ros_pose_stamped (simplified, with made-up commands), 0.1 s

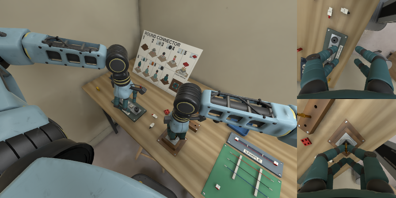R 349 32 895, 0 0 -100, -87 -49 0, 1, tips 19 -9 130, 19 8 131, -19 6 130, -19 -6 130. L 356 262 948, 0 0 -100, -99 -11 0, 40, tips 18 28 131, 19 -28 131, -19 -28 131, -19 28 131. Base. Camera 122 37 1354, 57 29 -77, 45 -89 0
right_pose: {position: {x: 0.3495, y: 0.0325, z: 0.8949}, orientation: {x: -0.864, y: 0.503, z: 0.001, w: 0.002}}
right_gripper: {position: 0.0009}
right_thumb: {thumb_x: 0.0190, thumb_y: -0.0094, thumb_z: 0.1300}
right_index: {index_x: 0.0186, index_y: 0.0076, index_z: 0.1308}
right_middle: {middle_x: -0.0186, middle_y: 0.0059, middle_z: 0.1300}
right_ring: {ring_x: -0.0186, ring_y: -0.0055, ring_z: 0.1302}
left_pose: {position: {x: 0.3564, y: 0.2621, z: 0.9475}, orientation: {x: 0.746, y: -0.666, z: -0.002, w: 0.001}}
left_gripper: {position: 0.0396}
left_thumb: {thumb_x: 0.0183, thumb_y: 0.0278, thumb_z: 0.1311}
left_index: {index_x: 0.0186, index_y: -0.0280, index_z: 0.1313}
left_middle: {middle_x: -0.0186, middle_y: -0.0280, middle_z: 0.1312}
left_ring: {ring_x: -0.0186, ring_y: 0.0280, ring_z: 0.1310}
base: {forward: 0.0000, left: 0.0000, turn_left: 0.000}

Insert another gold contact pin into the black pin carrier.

right_pose: {position: {x: 0.3498, y: 0.0325, z: 0.8874}, orientation: {x: -0.864, y: 0.503, z: 0.001, w: 0.002}}
right_gripper: {position: 0.0000}
right_thumb: {thumb_x: 0.0190, thumb_y: -0.0027, thumb_z: 0.1276}
right_index: {index_x: 0.0186, index_y: -0.0050, index_z: 0.1248}
right_middle: {middle_x: -0.0186, middle_y: -0.0047, middle_z: 0.1247}
right_ring: {ring_x: -0.0186, ring_y: 0.0048, ring_z: 0.1250}
left_pose: {position: {x: 0.3565, y: 0.2621, z: 0.9475}, orientation: {x: 0.746, y: -0.666, z: -0.002, w: 0.001}}
left_gripper: {position: 0.0392}
left_thumb: {thumb_x: 0.0183, thumb_y: 0.0276, thumb_z: 0.1311}
base: {forward: 0.0000, left: -0.0001, turn_left: 0.000}
